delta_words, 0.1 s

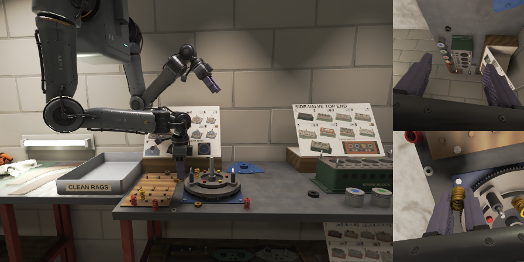R -66 311 791, -1 100 1, 5 -1 100, 21. L 87 -13 992, 58 79 -17, 28 0 96, 76. Base. Camera 419, 0 18 98, 100 2 0

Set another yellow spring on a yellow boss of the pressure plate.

R right 48 up 7 near 13 tipaway 0 close 21 L right 0 B500500500
